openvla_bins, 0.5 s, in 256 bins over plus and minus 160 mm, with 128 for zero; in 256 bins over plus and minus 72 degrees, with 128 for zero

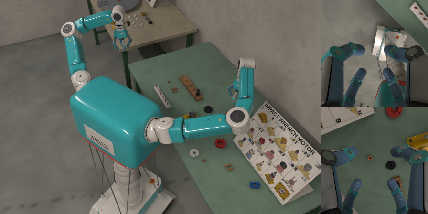R 400 -48 1472, 2 68 74, -77 -46 44, 67, tips 0 -40 123, 40 0 123, 0 40 123, -40 0 123. L -224 -358 1702, 3 68 73, 95 -25 20, 43, tips 0 28 123, 28 0 123, 0 -28 123, -29 0 123. Base. Camera 1329, -2 -68 -73

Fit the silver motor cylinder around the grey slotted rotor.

128 129 127 128 128 128 136 128 128 128 128 128 128 128 128 128 128 128 128 128 128 127 128 128 128 88 128 128 128 128 128 128 128 128 128 128 128 128 122 122 146
